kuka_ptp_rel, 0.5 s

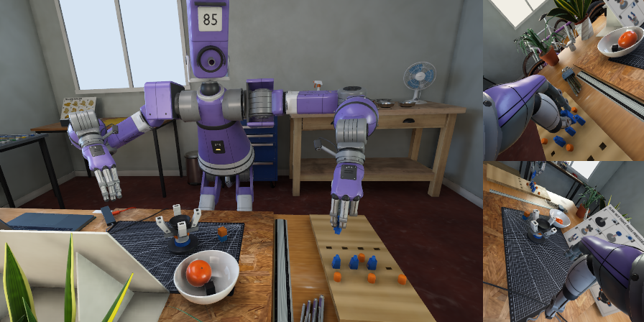R joints 41 61 6 129 81 -83 -9, 416 -258 171, 0 -1 -100, 70 71 -1, 96, tips 15 -12 123, 21 106 124, 4 106 125, -13 107 122. L joints 136 83 -113 104 84 -44 8, 517 385 137, 0 1 -100, -97 26 0, 8, tips 14 -34 124, 24 -57 125, 6 -57 125, -10 -42 56. Torso joints 360. Base. Camera 1081 223 479, -94 -11 -32, -11 99 -4

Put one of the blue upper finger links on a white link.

R: PTP_REL {A1 0.10, A2 0.03, A3 -0.02, A4 0.00, A5 0.05, A6 -0.03, A7 0.03}
L: PTP_REL {A1 3.75, A2 -5.76, A3 -1.37, A4 12.92, A5 -2.10, A6 -0.96, A7 5.22}
L: GRIP(0.0)
